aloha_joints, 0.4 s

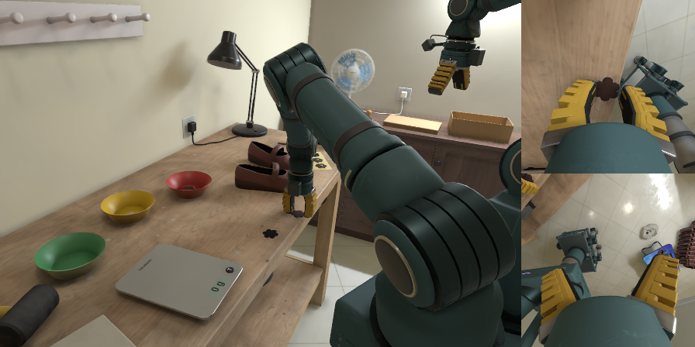R joints 5 -10 -14 115 -23 69 -11, 350 -390 361, 0 0 -100, 0 -100 0, 87. L joints -19 71 10 80 -37 46 -11, 553 -109 15, -4 -2 -100, -90 -43 5, 36. Torso joints 187. Camera -79 550 536, 71 -57 -41, -62 -79 3
[-0.329, 1.233, 0.170, 1.401, -0.644, 0.801, -0.193, 0.41, 0.084, -0.172, -0.244, 2.012, -0.400, 1.207, -0.200, 1.00, 0.187]

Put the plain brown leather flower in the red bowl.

[-0.336, 1.230, 0.170, 1.419, -0.642, 0.791, -0.180, 0.39, 0.084, -0.171, -0.244, 2.011, -0.399, 1.207, -0.201, 1.00, 0.187]
